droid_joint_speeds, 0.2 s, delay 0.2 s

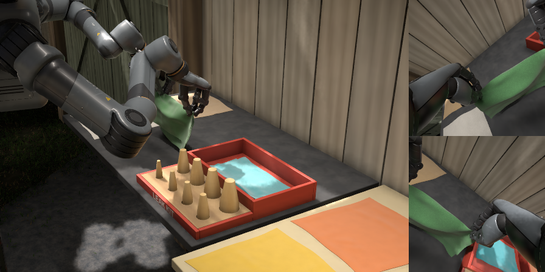R joints 41 40 -54 121 26 -84 61, 533 -26 152, 0 1 -100, 98 22 0, 0, tips 17 33 123, 24 48 124, 6 46 124, -14 42 56. L joints 52 75 -71 141 32 -83 98, 481 165 154, 0 2 -100, -97 -24 -1, 0, tips 19 -44 122, 25 -59 123, 6 -50 124, -14 -43 56. Torso joints 666. Base. Camera 113 -1460 722, 27 87 -40, 95 -30 0

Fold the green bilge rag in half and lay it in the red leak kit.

[0.26, -0.19, 0.01, -0.53, 0.14, 0.17, -0.18, 1.00, 0.000, 0.000, 0.000, 0.000, 0.000, 0.000, 0.000, 0.000, 0.000, 0.000, 0.000, 0.000, 0.14, -0.14, 0.05, -0.43, 0.17, 0.16, -0.25, 1.00, 0.000, 0.000, 0.000, 0.000, 0.000, 0.000, 0.000, 0.000, 0.000, 0.000, 0.000, 0.000, -0.004, 0.000, 0.000, 0.00]
